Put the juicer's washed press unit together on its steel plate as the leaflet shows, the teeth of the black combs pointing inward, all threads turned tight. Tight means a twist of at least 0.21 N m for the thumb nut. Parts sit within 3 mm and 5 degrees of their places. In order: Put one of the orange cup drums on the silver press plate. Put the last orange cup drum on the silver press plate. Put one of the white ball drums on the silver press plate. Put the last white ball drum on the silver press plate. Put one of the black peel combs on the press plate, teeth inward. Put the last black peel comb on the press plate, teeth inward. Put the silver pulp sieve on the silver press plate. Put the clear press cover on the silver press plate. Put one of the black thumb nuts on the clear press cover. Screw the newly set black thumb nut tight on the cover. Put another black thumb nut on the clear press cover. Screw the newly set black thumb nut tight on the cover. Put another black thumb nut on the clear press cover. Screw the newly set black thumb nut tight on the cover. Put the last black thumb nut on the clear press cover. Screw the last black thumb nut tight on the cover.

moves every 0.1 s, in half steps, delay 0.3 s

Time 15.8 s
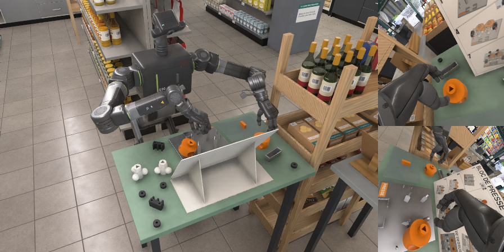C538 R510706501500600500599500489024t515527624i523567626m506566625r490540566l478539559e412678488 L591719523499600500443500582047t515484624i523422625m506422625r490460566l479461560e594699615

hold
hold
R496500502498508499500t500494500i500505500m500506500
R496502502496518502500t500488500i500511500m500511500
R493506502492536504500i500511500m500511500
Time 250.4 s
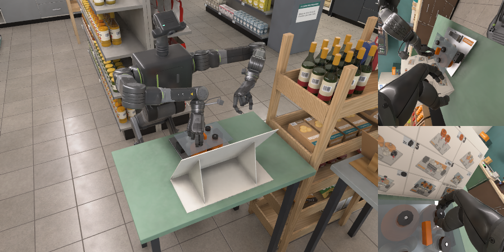C538 R511722501500600499489500401022t517528624i524563625m507568626r490543556l478542551e443654496 L568703539526588459591491540045t515483624i524424625m506423625r490460566l479461559e596672638

Rt499495500i499506500m500504499r500499502l500499501
Ri500506500m500502499l500499504
Rt499498500i500505499r500498506l500499503
Rt499499500i500502500r500499504l501499505
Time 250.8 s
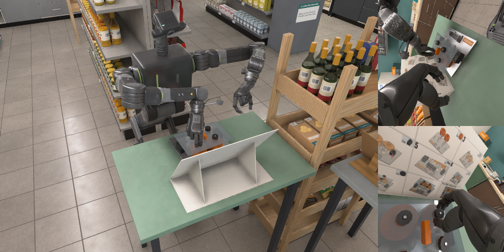C538 R510722501500600499488499401028t517526624i524567625m507570626r490543556l478542551e443654496 L568703539526588459591491540045t515483624i524424625m506423625r490460566l479461559e596672638

R497498500501496498500i500499500m500499500
R497498500501478498500r500500502l500500503e484490498
R497498500500458500500i500499500l500500502
R497496500500436500500r500500502
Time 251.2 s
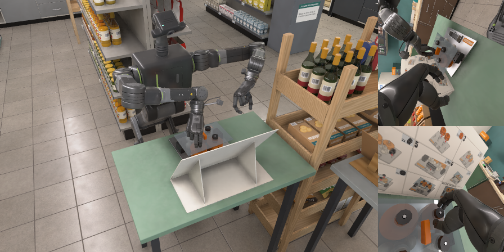C538 R510722501500600500489500401034t516523624i523572625m507572625r490541562l478540556e442654496 L568703539526588459591491540045t515483624i524424625m506423625r490460566l479461559e596672638

R496498502500424500500t499503500i500497500m500497500r500499503l501499502
R496498499500428500500t499508500i500492500m500495500
R496498499500444500500t500504500i500496500m500495500e447502491
R499498502501470498500t500504500i500495500m500495500
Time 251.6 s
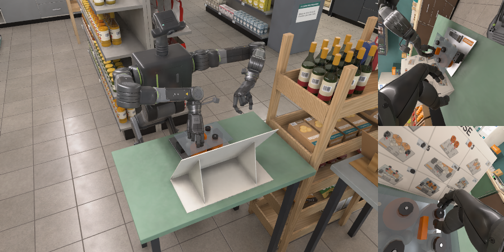C538 R510722501499600500522500402033t516523624i523571625m507571625r490541564l478540558e433653493 L568703539526588459591492540045t515483624i524424625m506423625r490460566l479461559e596672638

Rt500500499i500499500m499500500
R498496503500506497500t500511497i499494498m499496498r500500499l500500499
R498498503500520500500t502522493i499489497m499491496r500500497l500500497
R499498502500538500500t503528490i498485495m500487494l501500497
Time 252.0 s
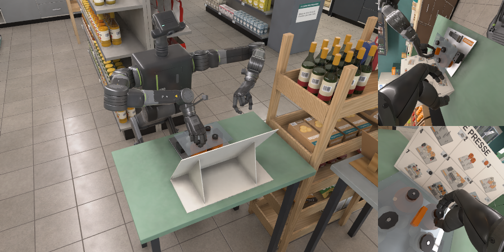C538 R510722501499600500552500415024t515527624i524566626m507566626r490540566l479539560e426654492 L567703539526588459591491540045t515483624i524424625m506423625r490460566l479461559e596672638

R499498502500552500500r500500497
R497496500500564500500m500487495r500500497l501501497e561494515
R497496500500568500500t508526491
R497496500500558500500t511526491m499486495r500500497
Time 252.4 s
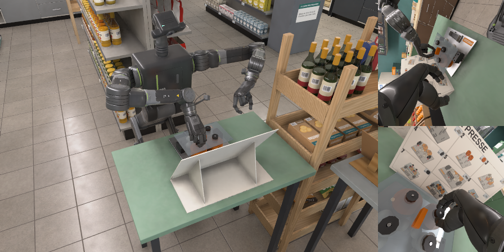C538 R510722501500600500536500407020t512530623i524565625m506566625r491540563l479539557e432654493 L568703539526588459591491540045t515483624i524424625m506423625r490460566l479461559e596672638

R494496501500542500500t513526491m498485494r500500497l500500498
R494496501500524500500t515525491l500500498
hold
Rt517524491i497489496r499501498l500501499
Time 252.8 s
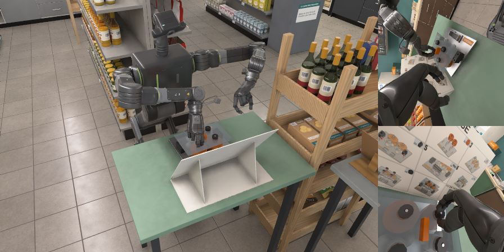C538 R511722501500600501496501400019t507530623i524563625m507567625r491540560l479540554e441654495 L568703539526588459591492540045t515483624i524424625m506423625r490460566l479461559e596672638

hold
Rt514523493i497490497m500487495
Rt508511498i499495499m500493498
Rt499500500i500499500m499500500r501499501l500499500
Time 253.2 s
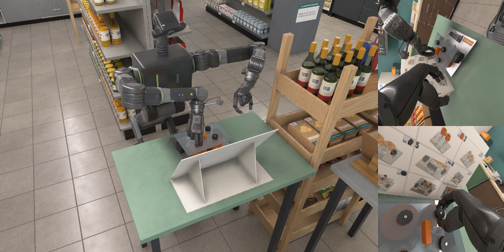C538 R510722501500600500489500401019t508530623i524563625m506567625r490540557l479540552e442654496 L568703539526588459591491540045t515483624i524424625m506423625r490460566l479461559e596672638

Rt499499500i500501500m499501500
Rt500499500m500502500
Rt500498500i500502500m500502500
Rt500497500i500503500m500503500
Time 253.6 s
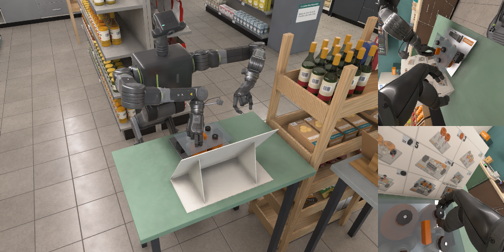C538 R510722501500600500488500401022t507529624i525565625m506568626r491540558l478540552e442654496 L568703539526588459591491540045t515483624i524424625m506423625r490460566l479461559e596672638

Rt503494500i499505500m500503500r499499502l500500502
Rt506495501m500501500r499500505l501499505
Rt506497501
Rt504499501
R497498500500488500500t503500500r500500502l500500502
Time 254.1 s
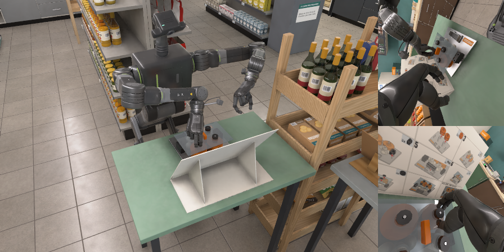C538 R510722501500600500488500401029t508525624i525568625m506571626r491539558l478540552e442654496 L568703539526588459591491540045t515483624i524424625m506423625r490460566l479461559e596672638

R497498500500470500500r500500502l500500502
R496498499500446500500r500500502e456490490
R494498501500426500500t500501500i500499500m500499500r500501502l500500502
R496498502498424499500t500505500i500495500m500494500
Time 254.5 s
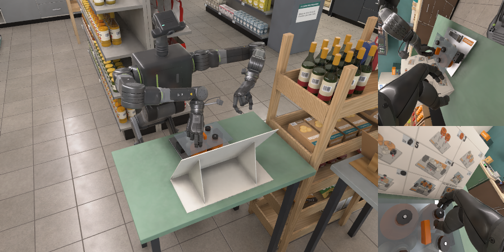C538 R510722501500600501491501400034t514522625i524571625m506571626r490539563l479539557e442654495 L568703539526588459591491540045t515483624i524424625m506423625r490460566l479461559e596672638

R496498502498436499500
R497498500500458500500t500505500i500495500m500494500
Rt500504500i500499500m500500499
R500498503501500498500t500501500i500499500m500498499
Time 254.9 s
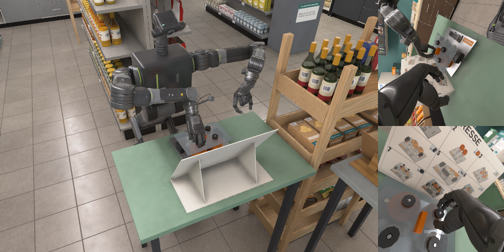C538 R510722501500600500540500408028t515525624i524568625m506568626r490540566l479539560e428654492 L567703539526588459591491540045t515483624i524424625m506423625r490460566l479461559e596672638

R498498503501512498500t501511497i499494498m500493497r500500499l500501498
R499498502500528500500t502521493i498488496m500487495r500500497l501500497e530492507
R499498502500546500500t503527490i498486496m500484494l501500497
R499498502500560500500i498487496r500500497l501501497
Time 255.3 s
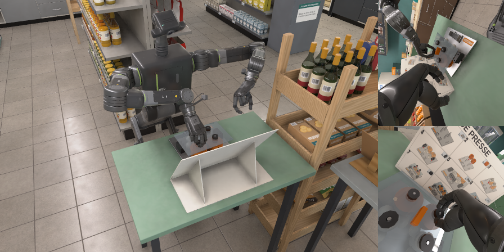C538 R510722501500600500551500414024t515527625i524567626m506567626r490540566l479539560e426655492 L568703539526588459591491540045t515483624i524424625m506423625r490460566l479461559e595672638

R497498500500568500500t506526490r500500497l501500497e561496515
R494498501500564500500t509525490m499483493l500500498
R494496501500552500500t512525491r500500497l500500498
R496496502500532500500
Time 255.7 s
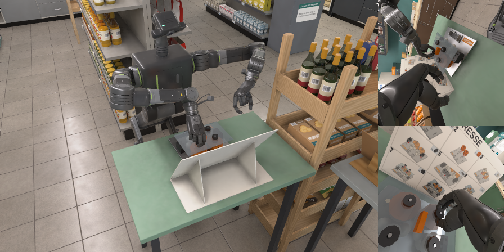C538 R510722501500600500526500403020t510530624i524564625m506566626r490540563l479539556e434654493 L568703539526588459591491540045t515483624i524424625m506423625r490460566l479461559e596672638

R496496502499516502500t515523492r500501497l500501498
Rt517522493i497490497m499484494l500501498
Rt518521493
Rt519521493i497491497m499485494r499501499l500501499
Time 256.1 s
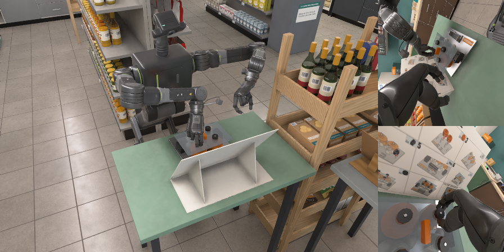C538 R510722501500600500490500401018t506531623i524563625m507566626r490540559l479540553e443654496 L568703539526588459591491540045t515483624i524424625m506423625r490460566l479461559e596672638

Rt513515496i498493498m499489496r500501499
Rt503504499i500498499m499497499r501500500
Rt499500500i501500500m500501500r500499501l500499501
Rt499499500i500501500m500501500
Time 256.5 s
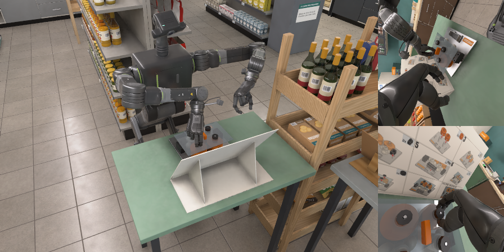C538 R510722501500600500489500401019t508531623i524564625m507566626r490541557l478541552e443654496 L568703539526588459591491540045t515483624i524424625m506423625r490460566l479461559e596672638

Rt500498500i499501500m500502500
R497498500t500498500i499502500m500502500
Rt502494500i499505500m500504499r500500501l501500501
Rt505495501i499506500r500500503l501499503
Rt506496501i499504500m499501499r500499504l501498503
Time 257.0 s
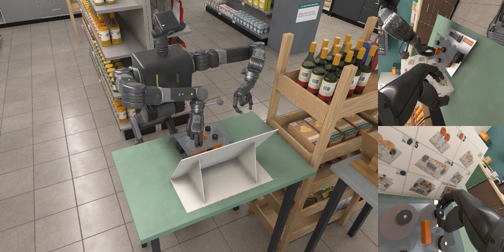C538 R510722501500600500488500401024t506528623i525567625m507569626r490540558l478540552e443654496 L568703539526588459591491540045t515483624i524424625m506423625r490460566l479461559e596672638

Rt506498501i500501500l500499504
Ri500499500r500500502l500500503
Rr500500502l500501503
Rt501500500r500500502l500500502
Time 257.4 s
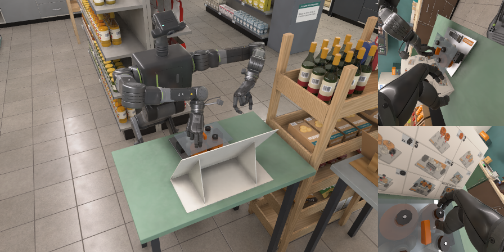C538 R510722501499600500488500401033t512523624i524572625m506571625r490539562l479539556e443654496 L568703539526588459591491540045t515483624i524424625m506423625r490460566l479461559e596672638

Rr500500502
Rr500500502l500500501
hold
R497498500501486498500r500501501
R497498500501466498500
R496498499500452500500t501505500i500496500m500495500
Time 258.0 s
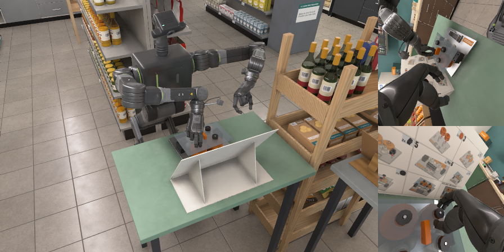C538 R510722501499600500488500401033t514523624i524571625m506571625r490539565l478539559e443654496 L568703539526588459591491540045t515483624i524424625m506423625r490460566l479461559e596672638

R494498501500446500500m500490500e456496490
R496498502500458500500i500495500m500496500
Rt500504500i500495500m500501500
R499498502498498499500t500499500i499500500m500499500
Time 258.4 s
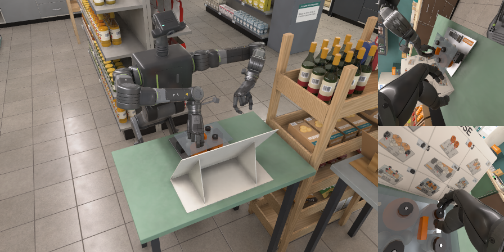C538 R510722501499600500513500401029t515525624i524569625m506569625r490540566l478539559e438654494 L568703539526588459591491540045t515483624i524424625m506423625r490460566l479461559e596672638

R499498502500510500500t500510498i499495499m500493498r500500499l501500499
R499498502500524500500t501518494i499491497m500489496r500500497l501500497
R499498502501538498500t502520494i499490497
R499498502501544498500t503520494m499489496r500500497
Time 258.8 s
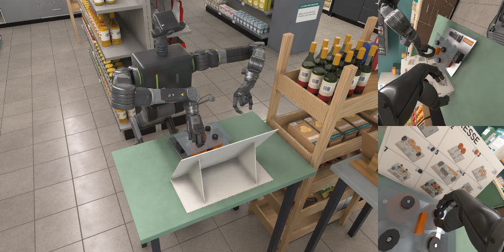C538 R510722501499600500524500403024t515527624i523567626m506566626r490540566l478539559e434653493 L568703539526588459591491540045t515483624i524424625m506423625r490460566l479461559e595672638

R499498502500546500500t505519494r500500497l501500498e539500511
R496496502499534502500t508522493i498491497m499487495l501501498
R496496502499518502500t510524491i498490497m499486494r500500497l500501498
R494498501500506500500t511526490i498489496m499484493r500500497l500500498
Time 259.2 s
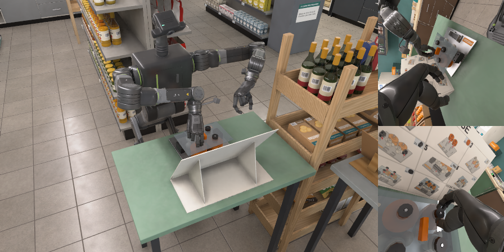C538 R510722501500600501500501400021t511529624i524565625m506566625r490540562l479539557e439654494 L568703539526588459591491540045t515483624i524424625m506423625r490460566l479461559e596672638

Rt512526490l500500498
Rr499501498l500500498
R496496502500504500500
R496496502500512500500t513525490r500501498l500501499
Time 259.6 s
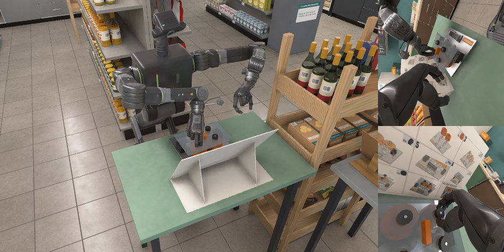C538 R510722501500600500489500401020t510530623i524564625m506566625r491540559l479540553e443654496 L568703539526588459591491540045t515483624i524424625m506423625r490460566l479461559e596672638

R497496500500518500500
R494496501500520500500
R494496501500518500500t514526491r499502499l500501499
R494496501500512500500
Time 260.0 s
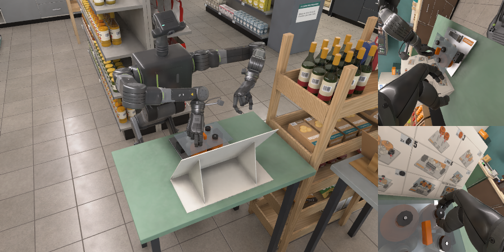C538 R510722501500600500485500401020t510530623i524564625m506566625r490541557l478541552e443654496 L568703539526588459591491540045t515483624i524424625m506423625r490460566l479461559e596672638

hold
hold
Rt507517494i498493498m500487495
R493498502t502505499i499498500m500496499
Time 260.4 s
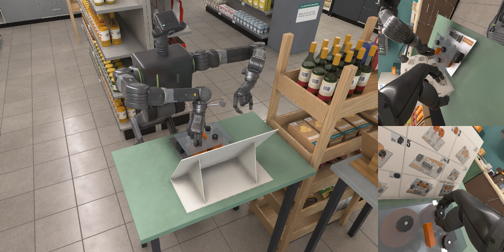C538 R511722501500600500476500403019t514531623i524563624m506567626r490543556l478542551e446655496 L568703539526588459591492540045t515483624i524424625m506423625r490460566l479461559e596672638

Rt500499500i500501500m500501500
Rt500499500i500501500m499501500
Rt500498500i500502500m499501500
Rt500498500i500502500m500502500
Rt500496500i500503500m500504500
R497498500t500497500m500503500
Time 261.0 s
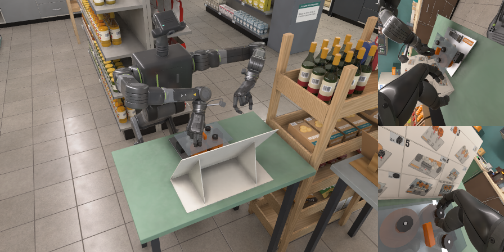C538 R510722501500600500475500403024t514528624i524566625m506569626r490543556l478542551e446655497 L568703539526588459591491540045t515483624i524424625m506423625r490460566l479461559e596672638

Ri499502499m500501500
Rt500498500r500499502l500499501
Rt501498500i500501500m500499499r500498504l501498503
Rm500499499r500499503l501498506
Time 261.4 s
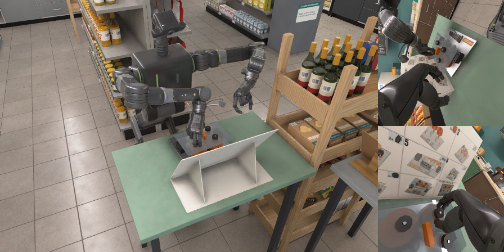C538 R510722501500600500475500403031t514525624i524569624m506572626r490543556l478542551e446655497 L568703539526588459591491540045t515483624i524424625m506423625r490460566l479461559e596672638

Rr500499506l500500504
Rt500500501i500500501l500499503
Rr500500504l500500502
Rr500500502
Rr500500502l501500502
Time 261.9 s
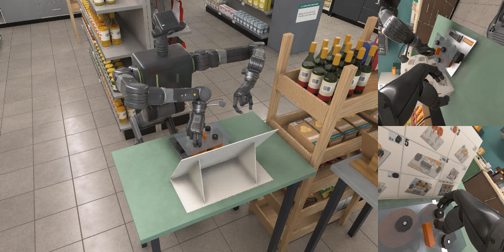C538 R510722501500600500475500403032t515523624i524570625m506571625r490541562l478540556e446655497 L568703539526588459591491540045t515483624i524424625m506423625r490460566l479461559e596672638

hold
R494484501500498500500t500496500i500504500m500503500r500500502
R491466498498494499500t501500500i500501500m500500501
R475450497492474497500t500495500i500505500m500504500l500500501e455462497
R452448492484446495500t500495500i500505500m500504500e411456489
